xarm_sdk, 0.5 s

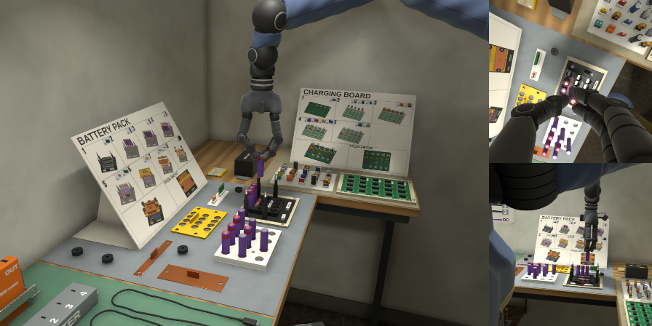R 713 -365 969, 0 1 -100, -96 -28 0, 4, tips 0 -13 177, 15 12 178, -15 14 178. Base. Camera 459 615 1320, 27 -90 -35, -96 -30 1
arm.set_servo_cartesian([712.7, -365.1, 969.1, -179.7, 0.7, -73.6])
arm.set_gripper_position(20)
arm.move_thumb(0.0, -13.2, 177.0)
arm.move_index(15.2, 11.8, 178.4)
arm.move_middle(-15.2, 13.9, 178.1)
base.move(0.0, 0.0, 0.0)

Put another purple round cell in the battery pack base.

arm.set_servo_cartesian([723.2, -390.0, 913.7, -179.8, -0.1, -75.0])
arm.set_gripper_position(0)
arm.move_thumb(0.0, -3.3, 173.1)
arm.move_index(15.2, 3.1, 174.6)
arm.move_middle(-15.2, 6.5, 175.3)
